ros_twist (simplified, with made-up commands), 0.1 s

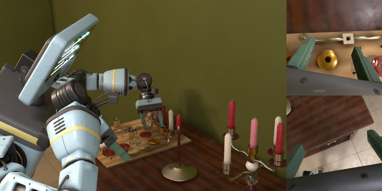R 401 -179 354, 54 20 -82, 34 -94 0, 110. L 504 482 99, 16 -64 -75, -97 -25 0, 65. Base. Camera 493 -1256 928, -2 93 -37, 100 0 -4

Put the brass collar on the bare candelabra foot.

right_twist: {linear: {x: 0.000, y: 0.000, z: 0.000}, angular: {x: 0.00, y: 0.00, z: 0.00}}
right_gripper: {position: 0.110}
left_twist: {linear: {x: 0.007, y: 0.024, z: -0.021}, angular: {x: 0.01, y: 0.00, z: 0.09}}
left_gripper: {position: 0.065}
cmd_vel: {linear: {x: 0.000, y: 0.000}, angular: {z: 0.00}}
